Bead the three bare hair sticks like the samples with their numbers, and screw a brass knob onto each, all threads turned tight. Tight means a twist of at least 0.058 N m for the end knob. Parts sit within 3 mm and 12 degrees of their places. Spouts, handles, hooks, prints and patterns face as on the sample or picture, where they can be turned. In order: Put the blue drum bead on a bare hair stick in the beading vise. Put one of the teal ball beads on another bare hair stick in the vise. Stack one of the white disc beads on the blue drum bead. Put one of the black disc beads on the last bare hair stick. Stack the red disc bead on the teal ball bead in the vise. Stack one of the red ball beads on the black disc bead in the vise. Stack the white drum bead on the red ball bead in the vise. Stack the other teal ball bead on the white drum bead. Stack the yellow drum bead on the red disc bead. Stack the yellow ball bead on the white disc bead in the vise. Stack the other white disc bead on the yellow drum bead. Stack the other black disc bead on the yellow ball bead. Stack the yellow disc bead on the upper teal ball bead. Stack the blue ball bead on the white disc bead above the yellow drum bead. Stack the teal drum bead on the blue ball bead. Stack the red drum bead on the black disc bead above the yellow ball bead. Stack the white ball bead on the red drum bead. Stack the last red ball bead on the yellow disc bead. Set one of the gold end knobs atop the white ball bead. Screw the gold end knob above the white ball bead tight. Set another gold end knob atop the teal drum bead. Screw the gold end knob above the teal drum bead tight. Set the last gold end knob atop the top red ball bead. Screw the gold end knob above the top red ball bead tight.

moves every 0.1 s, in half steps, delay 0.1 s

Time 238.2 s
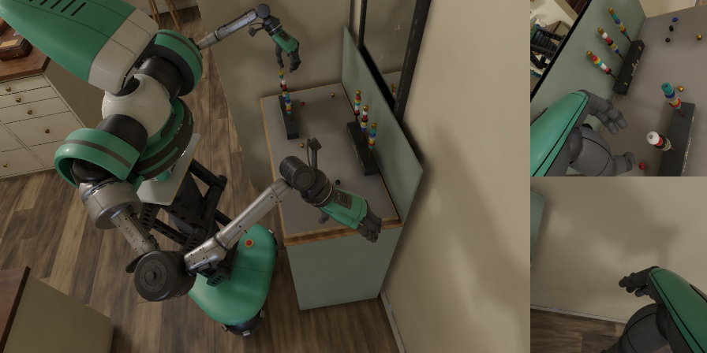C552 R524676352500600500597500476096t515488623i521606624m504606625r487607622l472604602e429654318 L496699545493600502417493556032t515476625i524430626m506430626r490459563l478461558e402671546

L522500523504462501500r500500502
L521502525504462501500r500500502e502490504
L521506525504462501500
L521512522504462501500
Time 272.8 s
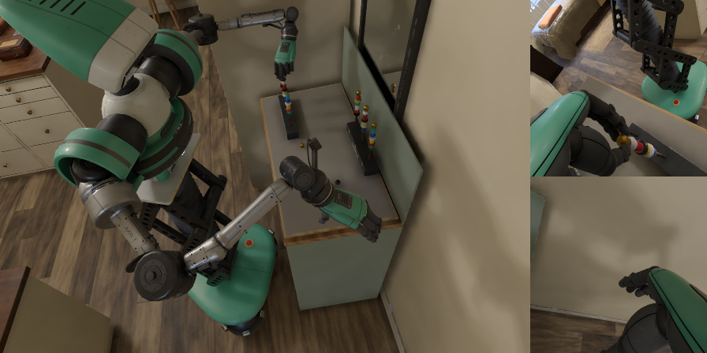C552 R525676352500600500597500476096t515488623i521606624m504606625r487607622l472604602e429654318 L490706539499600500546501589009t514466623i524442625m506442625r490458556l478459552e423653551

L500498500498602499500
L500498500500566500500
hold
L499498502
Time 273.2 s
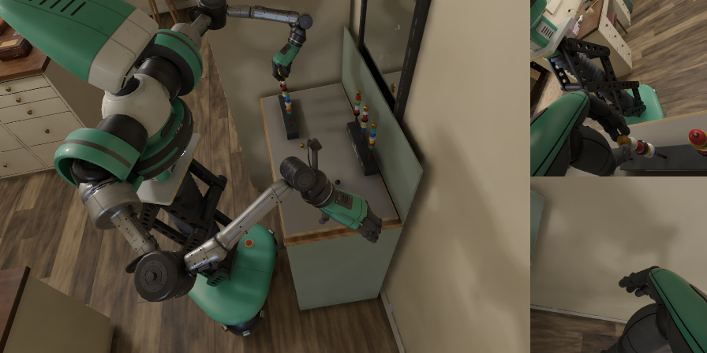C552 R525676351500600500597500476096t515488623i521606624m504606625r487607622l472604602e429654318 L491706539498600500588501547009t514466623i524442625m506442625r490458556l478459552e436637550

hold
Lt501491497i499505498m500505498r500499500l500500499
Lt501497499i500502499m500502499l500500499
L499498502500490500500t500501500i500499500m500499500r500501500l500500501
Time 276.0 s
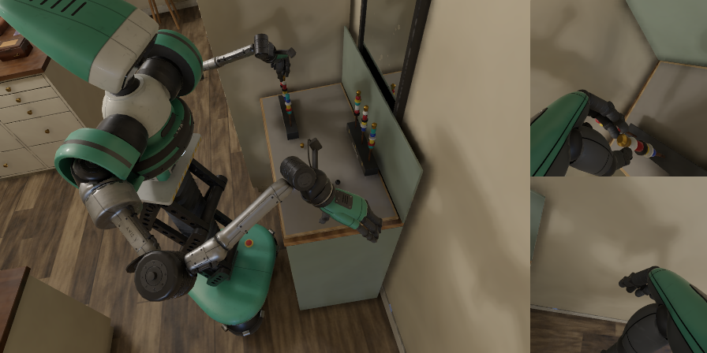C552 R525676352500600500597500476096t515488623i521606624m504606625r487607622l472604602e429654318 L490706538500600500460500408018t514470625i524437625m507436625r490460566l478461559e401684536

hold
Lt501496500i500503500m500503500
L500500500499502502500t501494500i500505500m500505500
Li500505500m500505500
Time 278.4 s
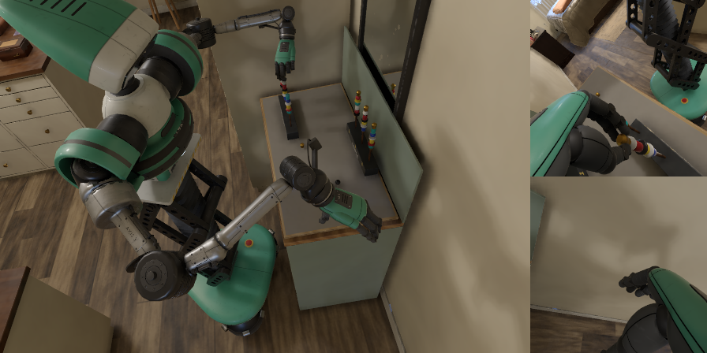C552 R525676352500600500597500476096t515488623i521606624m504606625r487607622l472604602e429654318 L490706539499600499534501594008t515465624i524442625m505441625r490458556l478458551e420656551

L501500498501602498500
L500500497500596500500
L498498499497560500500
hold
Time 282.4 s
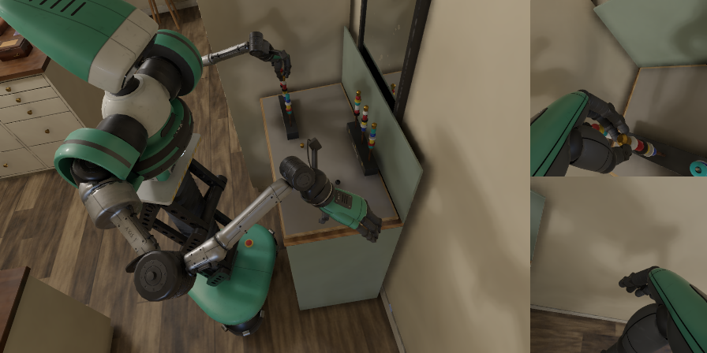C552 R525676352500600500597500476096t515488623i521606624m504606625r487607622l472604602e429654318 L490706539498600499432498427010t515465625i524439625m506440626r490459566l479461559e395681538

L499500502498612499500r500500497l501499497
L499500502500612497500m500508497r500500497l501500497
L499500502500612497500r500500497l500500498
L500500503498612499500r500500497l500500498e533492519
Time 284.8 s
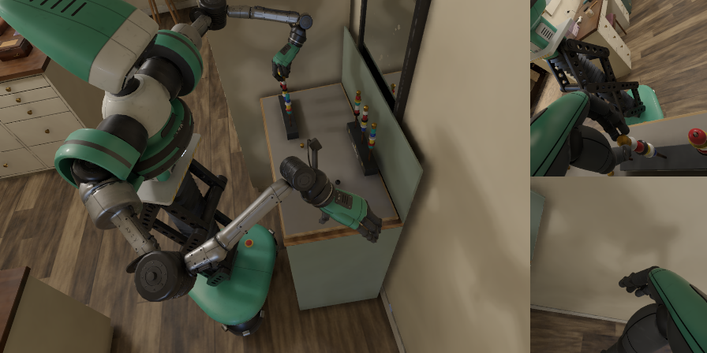C552 R525676351500600500597500476096t515488623i521606624m504606625r487607622l472604602e429654318 L491706539499600500586501551012t514467625i524440625m506440626r490457556l478458551e436638550

L499500502500392500500t501502500i500497500m500497500
L496500502500390500500t501503500i500496500m500496500
L497500500500390500500i500498500e414586492
L498500499502390501500r500502503l500501501
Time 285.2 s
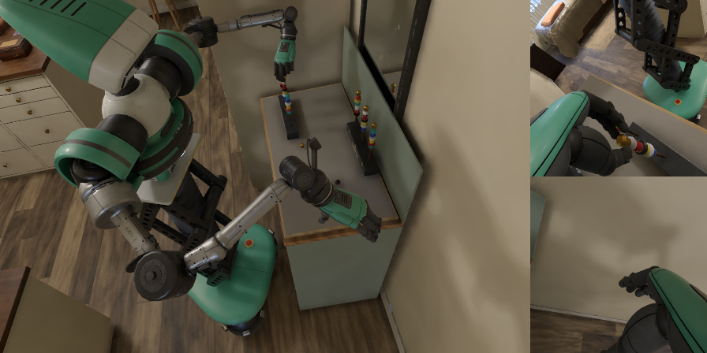C552 R524676352500600500597500476096t515488623i521606624m504606625r487607622l472604602e429654318 L490706539499600499526501597018t515469625i524436625m506436626r490457556l478458551e422655551

L498498499502390501500r500502506l501502505
L498498499500390500500r500502506l500502504e407556472
L498500499500390500500r500500503l501502506
L497500497500390500500r500500502
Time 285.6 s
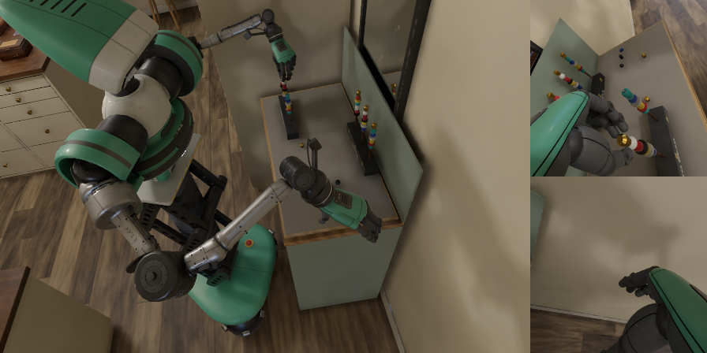C552 R525676352500600500597500476096t515488623i521606624m504606625r487607622l472604602e429654318 L490706539499600500447500585019t515470625i524436625m506436626r490460561l478460555e403669546

L497500497500390500500r500500502l501500504
L500498497500390500500r500500502l500500502
L501498496500390500500r500500502
L501500496499390502500r500500502
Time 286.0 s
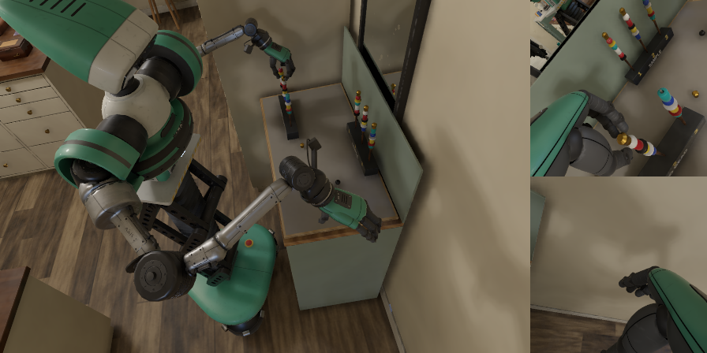C552 R524676352500600500597500476096t515488623i521606624m504606625r487607622l472604602e429654318 L490706539499600500402499520019t515470625i524436625m506436626r490460564l478461559e387676539

L503502497499390502500r500500502
L501502498502390501500
L501500498502390501500
L503498500502396501500
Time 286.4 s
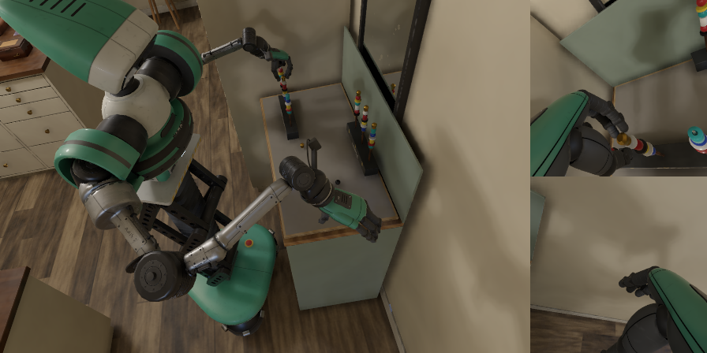C552 R524676352500600500597500476096t515488623i521606624m504606625r487607622l472604602e429654318 L489706539499600499418499443019t515470625i524436625m506436626r490460566l478461559e387681535

L503500500502434501500
hold
L497502500500496503500
L497500500
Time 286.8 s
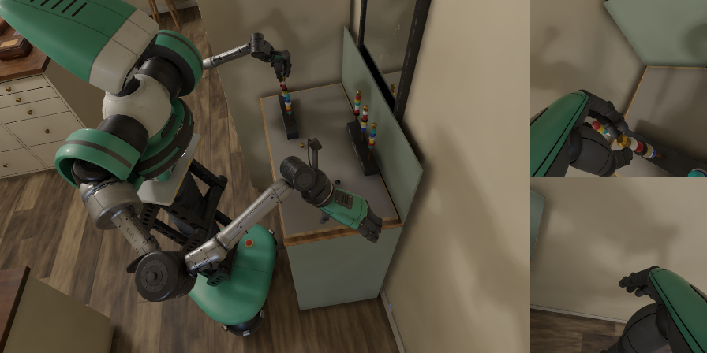C552 R525676352500600500597500476096t515488623i521606624m504606625r487607622l472604602e429654318 L490706539500600500446500416019t515470625i524436625m506436626r490460566l478461559e397684536

Le503492505
hold
hold
Lt500495499i500502500m500504499
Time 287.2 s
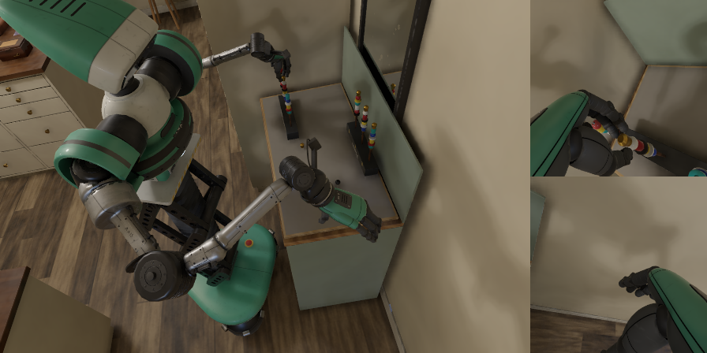C552 R524676352500600500597500476096t515488623i521606624m504606625r487607622l472604602e429654318 L490706539499600500446499416019t515470625i524436625m506436626r490460566l478461559e397683537

L500500500499502502500t500493499i500504500m500506499
L500500500500504500500
L500498500500512500500t500498500i500504500m500504500
L497500500500548500500t500501500i500505500m500499500
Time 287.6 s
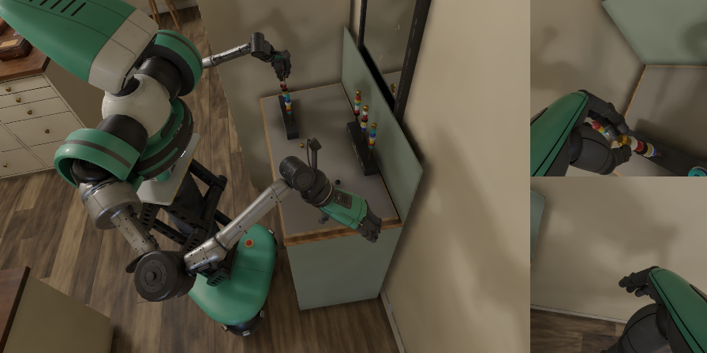C552 R524676352500600500597500476096t515488623i521606624m504606625r487607622l472604602e429654318 L490706539499600500444499417012t515466625i524439625m506440625r490460566l478461559e397683537

L497500500500588500500t501496499i500501499m500502499
L497500500500606500500t501488496i499503498m500505497r500500498l501500498
L497500500498610499500t502482494i498506497m500508497r500500497
L499500502497612497500t502482493i498509497m500509496l501499497
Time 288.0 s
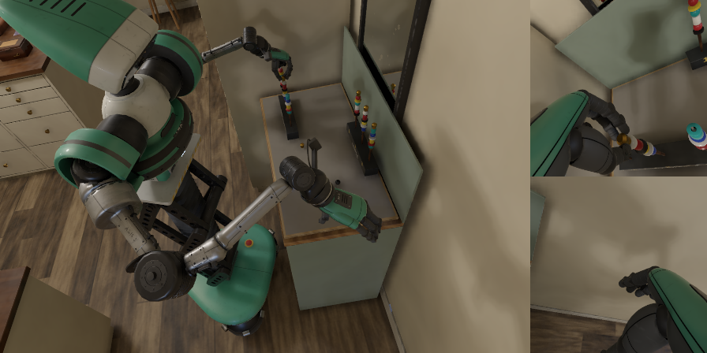C552 R524676352500600500597500476096t515488623i521606624m504606625r487607622l472604602e429654318 L490706539498600500406498465010t515464624i524440625m506440625r490460565l479461558e387680536

L500498503497612497500t501484494r500500497
L502498501500610497500r500500497l501500498
L500498500500610497500l500500498
L500498500498612499500r500500497l500500498
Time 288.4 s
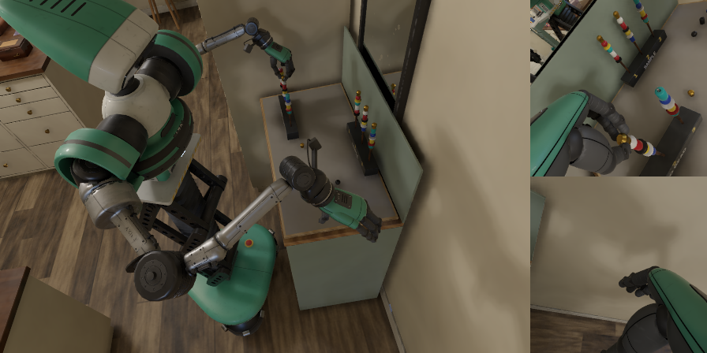C552 R524676352500600500597500476096t515488623i521606624m504606625r487607622l472604602e429654318 L490706539498600500410499544009t515464624i524440625m506440625r490460561l479460556e388674540

L500498500498612499500
L500498500498612499500r500499497l500499498e588454535
L501498498498612499500
L501498498500610500500
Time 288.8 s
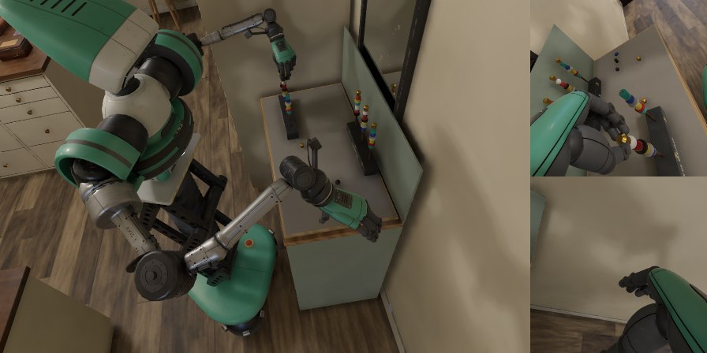C552 R525676352500600500597500476096t515488623i521606624m504606625r487607622l472604602e429654318 L490706540499600499472500596009t515464624i524440625m506440625r490459558l479460553e404667548

L501498498501610498500r500499498l500499498e590428516
L498498499498610499500
L498498499498610499500
L498498499500610500500r499499499
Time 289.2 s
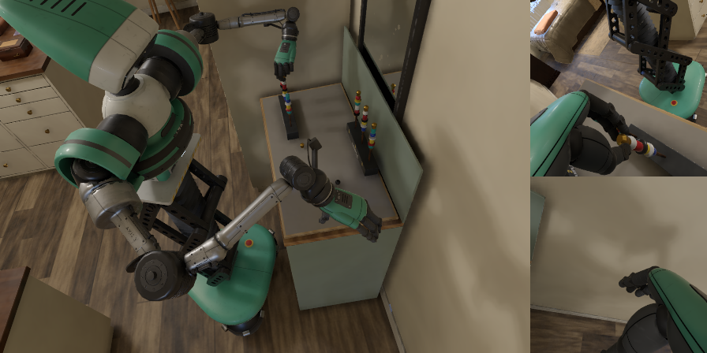C552 R525676352500600500597500476096t515488623i521606624m504606625r487607622l472604602e429654318 L490706539499600499550501587009t515464624i524441625m506441625r490458556l478459551e424652552

L498498499500604500500
L498498499500566500500
hold
L497498500498504499500
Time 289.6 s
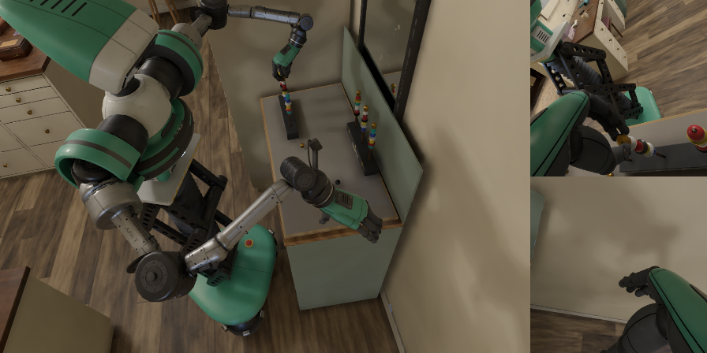C552 R525676351500600500597500476096t515488623i521606624m504606625r487607622l472604602e429654318 L491706539499600500590501543009t515464624i524441625m506441625r490458556l478458551e437637549

hold
hold
L497498500500496500500t501487496i499505499m500506498
L497498500500488500500t500496499i500502500m500502500
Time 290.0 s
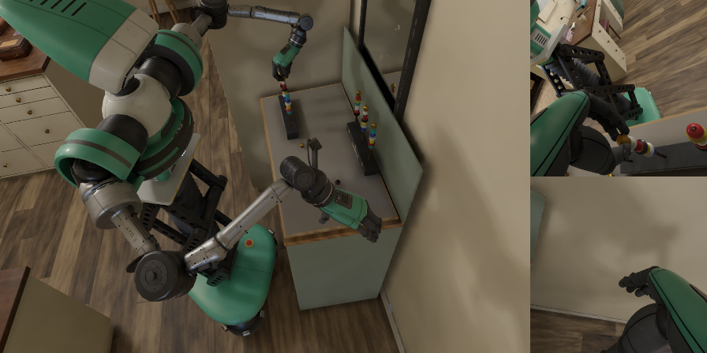C552 R525676352500600500597500476096t515488623i521606624m504606625r487607622l472604602e429654318 L491706539499600499591501542009t515465624i523441625m506441625r490458556l478458551e437637549

L497498500500452500500t500501500i500499500m500499500
L497498500501412498500t500501500e449562515
L497500500500392500500t501501499i500498499m500498499
L496500502500388500500t501501500i500497500m500498500
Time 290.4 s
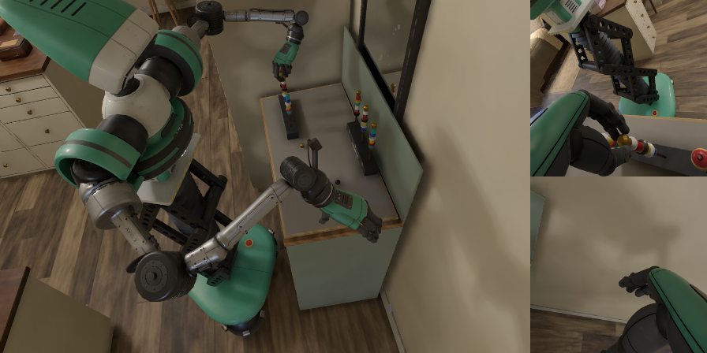C552 R525676352500600500597500476096t515488623i521606624m504606625r487607622l472604602e429654318 L490706539499600500564501576013t514467624i524440625m506439625r490458556l478458551e431643551

L498500499500388500500i500498500m500498500
L498500499500390500500t500501500e410578487
L497500500500390500500t500501500r500501502l500501501
L497498500502390501500t500502500r501503503
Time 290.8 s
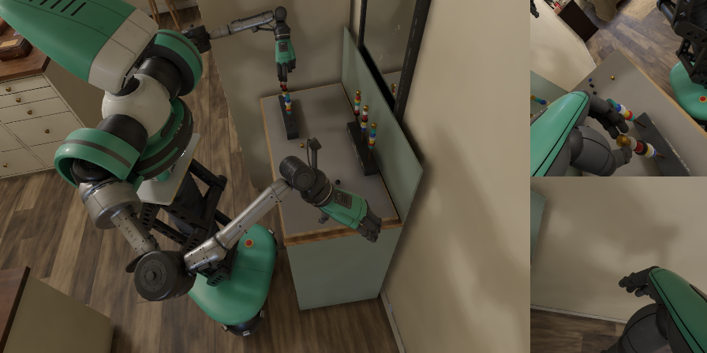C552 R524676352500600500597500476096t515488623i521606624m504606625r487607622l472604602e429654318 L490706539499600499488500599016t515468624i524438625m506437625r490458556l478458551e413662550

L498498499502390501500i500499500m500499500r500501506l501502505e410546468
L498498499500390500500r500501504l501501504
L498500499500390500500r500501503
L500500497500390500500r500500502l500500502
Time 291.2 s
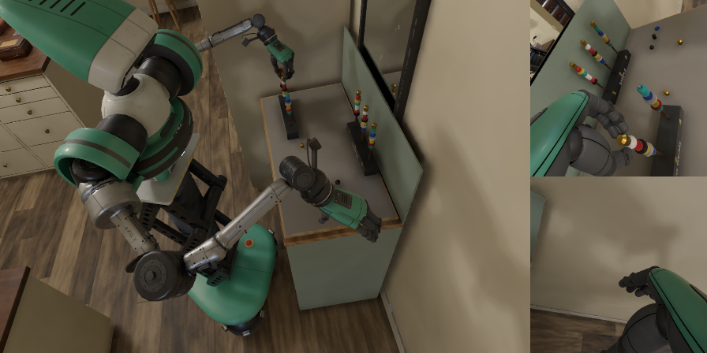C552 R524676352500600500597500476096t515488623i521606624m504606625r487607622l472604602e429654318 L490706540499600500420499559018t515470624i524437625m506436625r490460561l478460555e394672543

L501500496500390500500r500500502e459540459
L501500496500390500500r500500502l500500502
L503500497500390500500r500500502
L501500498502390501500r500500502l500500502
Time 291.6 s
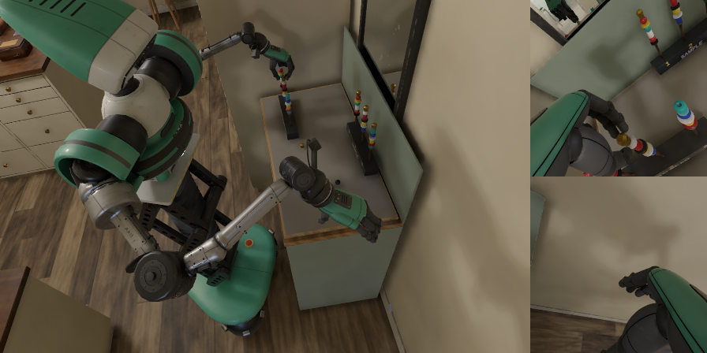C552 R524676352500600500597500476096t515488623i521606624m504606625r487607622l472604602e429654318 L489706539499600499401499483019t515470624i524437625m506436625r490460564l478460557e385679535

L501500498500390503500
L503500500500396503500r500500501l501500501e570512515
L503498500502434501500l501500501
L500500500502474501500
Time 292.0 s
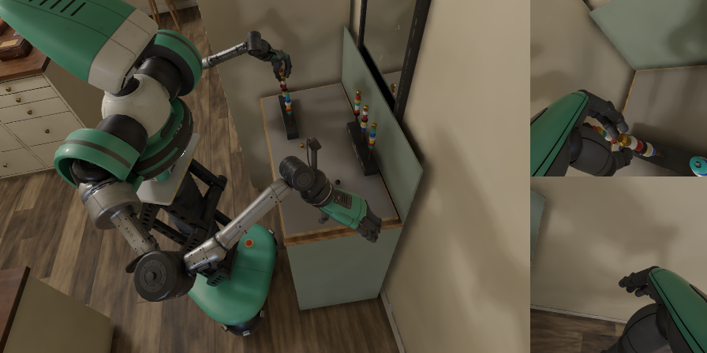C552 R524676352500600500597500476096t515488623i521606624m504606625r487607622l472604602e429654318 L490706539500600499440499420019t515470624i524437625m506436625r490460565l479461559e394684535

hold
hold
hold
L500500500
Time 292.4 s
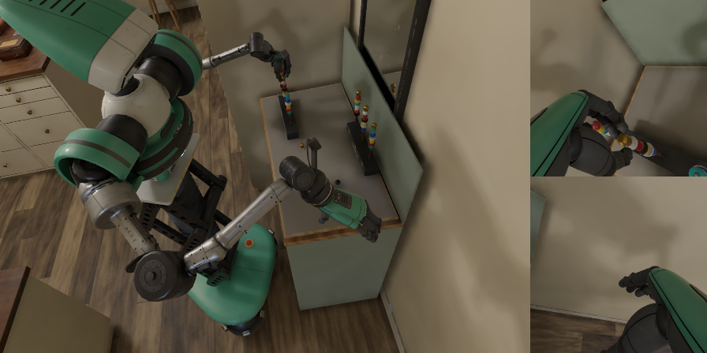C552 R524676352500600500597500476096t515488623i521606624m504606625r487607622l472604602e429654318 L490706539500600499444499417019t515470624i524437625m506436625r490460566l479461559e396684536

Lt500495500i500503500m500504500
L500500500500502500500
L500500500500504500500i500503500m500504500
L500500500500504500500t500496500i500504500m500500501
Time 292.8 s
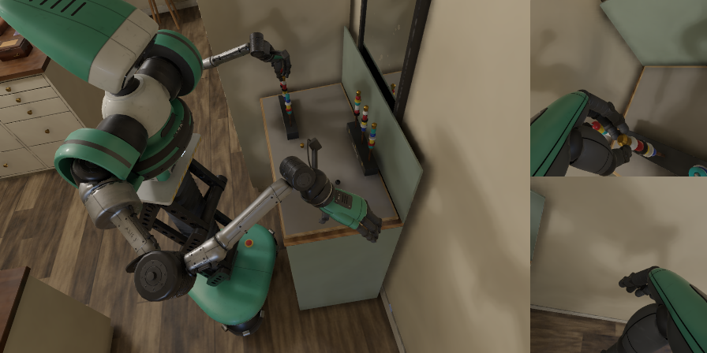C552 R525676352500600500597500476096t515488623i521606624m504606625r487607622l472604602e429654318 L490706539499600499443499418013t515466624i524439625m506439625r490460566l479461559e396684536

L500500500500528500500t500501500m500499500
L497502500499570502500t501496499i499500500m500502499
L497500500500600500500t501489496i499503498m500506497r500499498l500500498e436474497
L496500502500610497500t502482494i499506497m499510496r500500497
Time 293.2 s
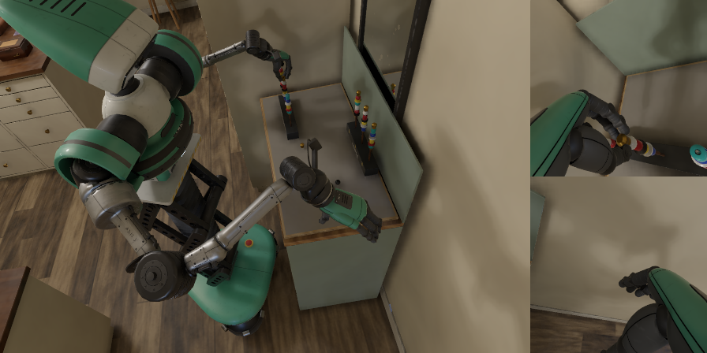C552 R525676352500600500597500476096t515488623i521606624m504606625r487607622l472604602e429654318 L490706539498600499419498442011t515465624i524440625m506439625r490460566l479461559e391683535

L497500503500610497500t501483494i499508497l501500497
L500498503498610499500r500500497
L500498503498610499500r500500497l501499498
L500498503498612499500l500500498
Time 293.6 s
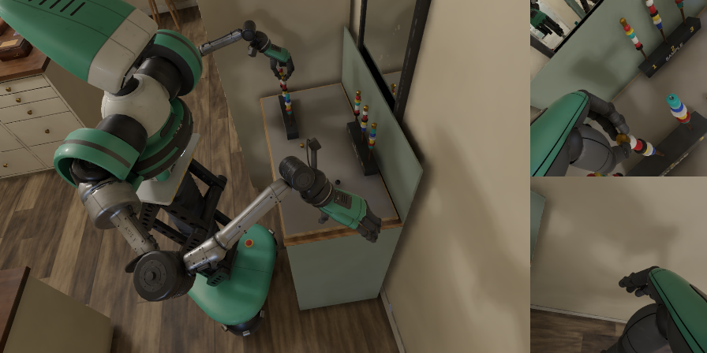C552 R524676352500600500597500476096t515488623i521606624m504606625r487607622l472604602e429654318 L489706539498600500402498518008t516463624i524440625m505440625r490460562l479460556e385675538

L502498501498612499500r500500497l500500498
L502498501498612499500
L502498501498612499500t500485494r500499497l500499498
L503498500498612499500
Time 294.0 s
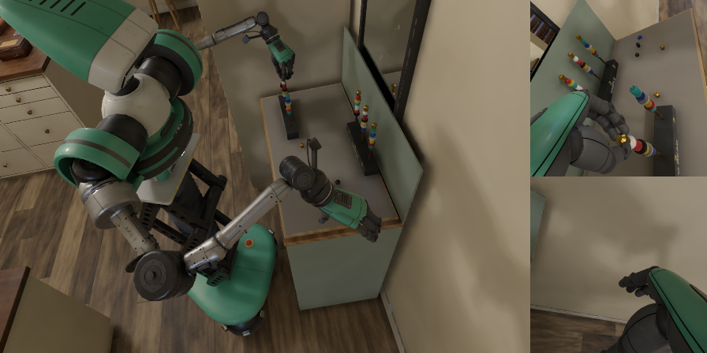C552 R524676352500600500597500476096t515488623i521606624m504606625r487607622l472604602e429654318 L490706540499600500447500585008t516463624i524441625m505440625r490460559l479460554e398670545

L501498498498610499500
L501498498501610498500r500499499l500499498e592430520
L501498498501610498500
L501498498500610500500
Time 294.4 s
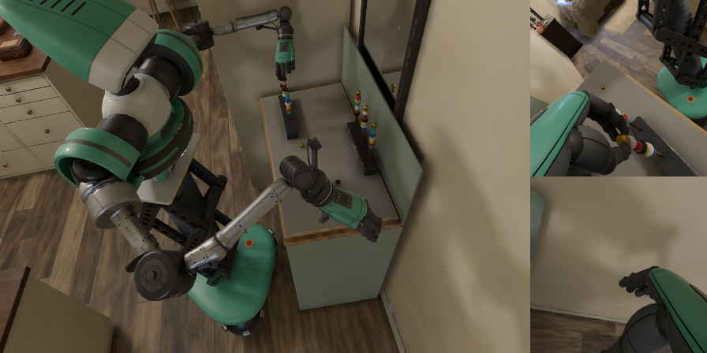C552 R525676352500600500597500476096t515488623i521606624m504606625r487607622l472604602e429654318 L490706540499600500525500597008t516464624i524441624m505441625r490459557l478459552e417658551

L501498498498610499500t499484494r499499499
L500498497498610499500
L500498497500586500500
L498498499500544500500
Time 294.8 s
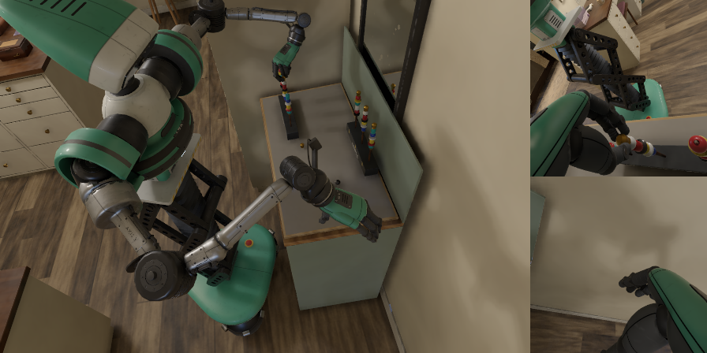C552 R525676352500600500597500476096t515488623i521606624m504606625r487607622l472604602e429654318 L491706539499600500587501550008t515464624i524441624m505441625r490458556l478458551e434640550

hold
hold
L498498499500498500500t499488496i499504499m500506497r500499499
L498498499500490500500t500496499i500501500m500502499r500499500
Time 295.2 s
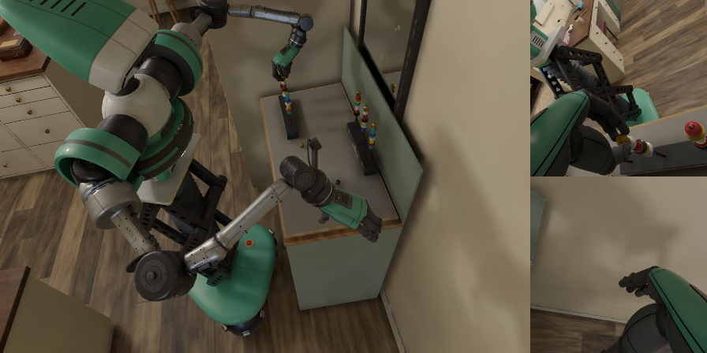C552 R525676352500600500597500476096t515488623i521606624m504606625r487607622l472604602e429654318 L491706539499600499592501540008t515464624i524441624m505441625r490458556l478458551e437636549

L498498499500454500500t500501500i500499500m500499500r500501500
L497498500500416500500t500501500i500499500m500499500r500501500e452562515
L497498500500398500500t500501500i500498500m500498500
L496500502500394500500t501501500i500498500m500498500
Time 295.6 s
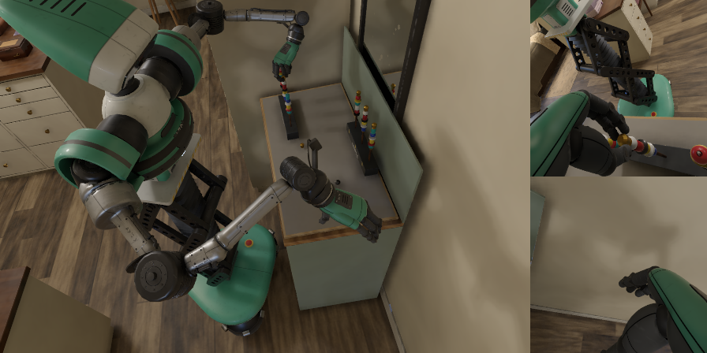C552 R525676352500600500597500476096t515488623i521606624m504606625r487607622l472604602e429654318 L491706539499600500568501574012t515467624i524439625m505439625r490458556l478458551e432643551

L498500499500394500500e416586496
L498500499502392501500i500500499
L498500499502392501500i500501500
L497500497500394500500t500502500i500500501m500499500r500501504l500501501e411556477
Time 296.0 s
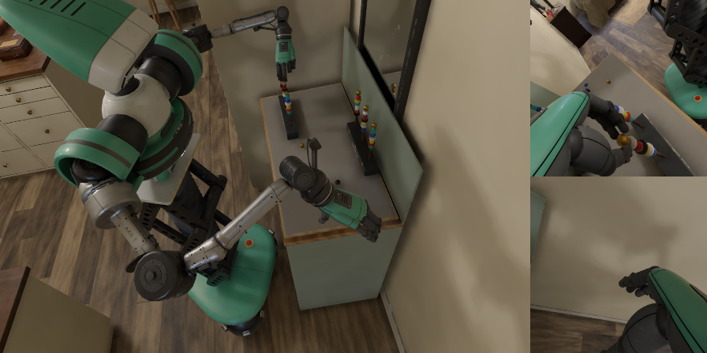C552 R524676352500600500597500476096t515488623i521606624m504606625r487607622l472604602e429654318 L490706539499600500495500600014t516467624i524438624m505437625r490458556l478458551e415661550

L496500499500394500500i500499501
L497498500499394502500l500501501
L498498499499394502500i500499500m501500500r500500504l501501505
L500500497502394501500t500501500m501500500r500500504l501501505
